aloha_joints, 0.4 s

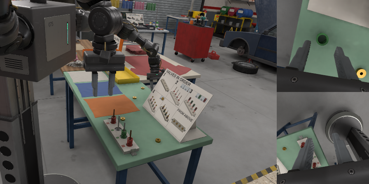R joints 140 41 -125 128 -68 28 -129, 419 -291 412, 0 0 -100, -87 -50 0, 36. L joints 79 57 -117 55 -42 27 48, 551 578 80, 19 -24 -95, -77 -63 0, 46. Torso joints 844. Base. Camera 593 -883 697, -10 91 -41, 98 16 11
[1.371, 0.987, -2.034, 0.953, -0.738, 0.470, 0.841, 0.42, 2.440, 0.708, -2.190, 2.227, -1.183, 0.496, -2.252, 0.33, 0.844, 0.000, 0.000, 0.000]

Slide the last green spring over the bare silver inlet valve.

[1.353, 0.975, -2.031, 0.936, -0.725, 0.472, 0.843, 0.42, 2.440, 0.707, -2.190, 2.226, -1.183, 0.497, -2.253, 0.33, 0.844, 0.000, 0.000, 0.000]
